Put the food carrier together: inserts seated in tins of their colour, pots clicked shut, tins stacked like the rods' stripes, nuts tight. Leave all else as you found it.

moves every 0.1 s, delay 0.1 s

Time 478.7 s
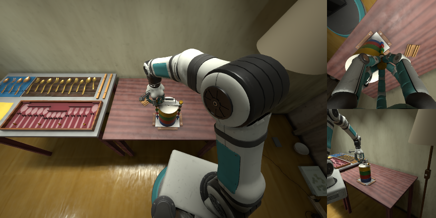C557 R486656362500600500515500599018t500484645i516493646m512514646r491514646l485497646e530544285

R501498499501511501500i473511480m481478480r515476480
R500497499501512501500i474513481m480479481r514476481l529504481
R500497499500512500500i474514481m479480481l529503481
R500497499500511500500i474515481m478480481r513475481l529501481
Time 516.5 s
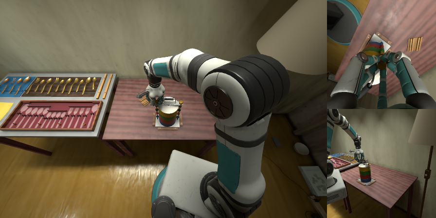C557 R485656363500600500519500598029t500478646i519489645m517515645r490520646l479496645e530544285

Ri503502501m498503501r497500501l498497501
Rt500500501r499499501
Ri500501500
R501499499501499500500i499502500m498500500r500498500l501500500
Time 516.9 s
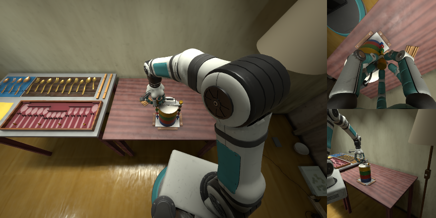C557 R486656362500600500507500600035t500474647i524491647m516520647r486521647l476492646e530544285

R501499499501496500500t500504500i495503500m497497500r502496500l504501500
R500499499500494500500t500506500m497496500r503495500l505501500
R500499499500495500500t500506500i495502500m497496500l505501500
Rt500506500i495502500m497496500r503495500l505502500
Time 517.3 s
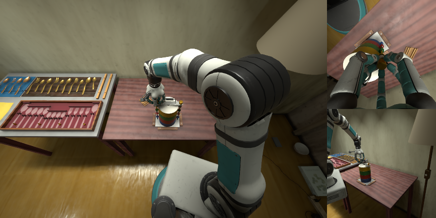C557 R485656362500600500500500600025t500480647i519494647m513517647r488516647l480493647e530544285

Rt500506500i495501500m497496500r503495500l505502500
R501499499500501500500t500506500i494502500m497496500r501499500l505502500
R501499499500505500500t500502499i497501499m498498499r502497499l502501499
R501499499500509500500t500510494i486504492m492489492r509488492l512504493
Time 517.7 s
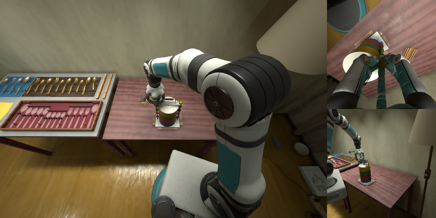C557 R485656363500600500503500600021t500483648i517495648m512515648r489516648l483495648e530544285

R501500499500511500500t500517489i476508484m485480484r515479484l522507485
R501499499500511500500t500522485i471510477m481475478r518474477l528508479
R501498499500511500500i472511478m481477479r516474479l527508480
R501498499500511500500t500521487i473512479m481478480l526507481
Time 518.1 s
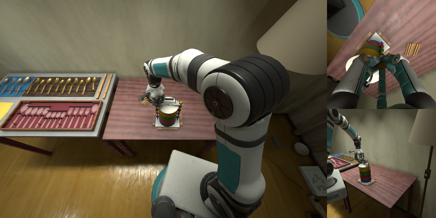C557 R486657362500600500519500598017t500484646i515493646m512513646r492515646l484496646e530544285

R501497499500511500500r514474480
R501497499500511500500i474514479r513473480l527505481
R500497499500511501500
R500497499500512501500i475516479m479481481r510472481l527503482
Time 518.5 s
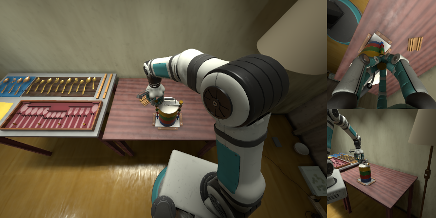C557 R486657362500600500535500594017t500484646i514492646m513511646r494516646l484497646e530544285

R501497499500512500500
R500497499500511500500i475518479m477482481r508471481l527501482
R500497499500512500500
R501497499500512500500
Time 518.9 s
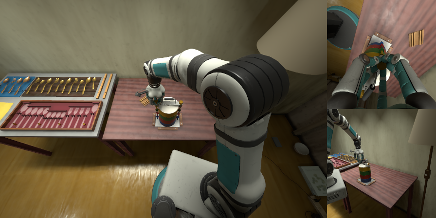C557 R486657362500600500551500586017t500484646i514491646m513511646r494516646l485497645e530544285

R500497499500512501500i475520479m476483481r507470481l528499482
R500497499500511501500i476521479m475484481r506470481l528498482
R500497499500507500500t501521487i476523478m474484481r506469481l528496482
hold
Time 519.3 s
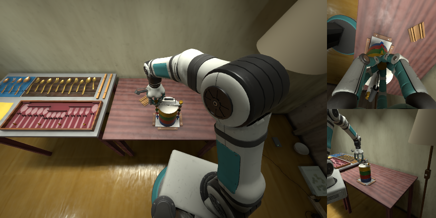C557 R486657362500600500561500579017t500484646i514490646m514510646r494515646l485499645e530544285

Rt501520487i477524478m473485481r505469481l529494482
Rt501520487i477525478m472486481l529493482
Rt501516491i480519483m479486485r507476485l523498486
Rt500506497i493506496m493496496r502492496l508499496
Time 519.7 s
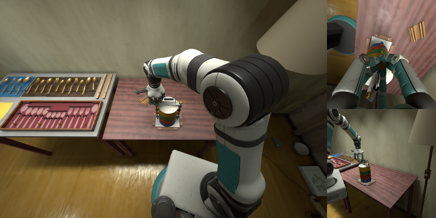C557 R486657362500600500561500579017t500484646i514490646m514510646r494515646l485498645e530544285

R500496499t500499500i501500500m501500500r500500501l499500500
R500497499500500501500m500501500r499500500
R501498499500495501500i501501500r499500500
R501498499500482500500t500500499m500501499l501499499
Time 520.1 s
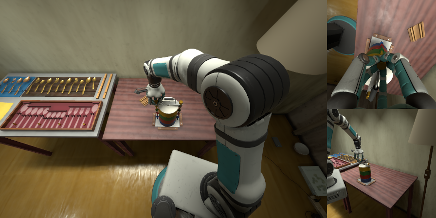C557 R485656362500600500559500581022t500482647i516489647m516511646r493518647l482499646e530544285

R501498499500469500500t500498499i503500499m501503499r498501499l499498499
R501499498500464500500t500493499i508500499m502507500r495504499l495496499
R501499498500466500500t500492499i508501499m501508500r493505499l493495499
R500499499500479500500t500495500i506502500m499506501r494503500l495496500
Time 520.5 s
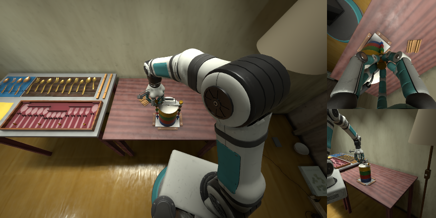C557 R486656362500600500513500599031t500476646i521490646m517517646r489520645l478495645e530544285

Rr497500501l498497501
Rt500501501i501501501r499499501
R501499498
R501499498500499500500i500501500m499500500
R501499499500496500500t500504500i496502500m497497500r502496500l503501500
